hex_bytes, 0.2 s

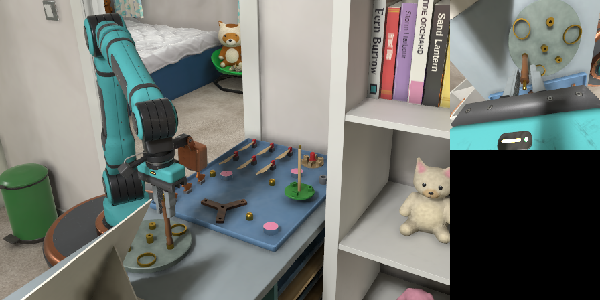R -170 590 968, 0 100 0, -77 0 64, 23. Camera 1494, -2 42 91, 100 6 0

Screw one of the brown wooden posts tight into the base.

800800800800800800CB2
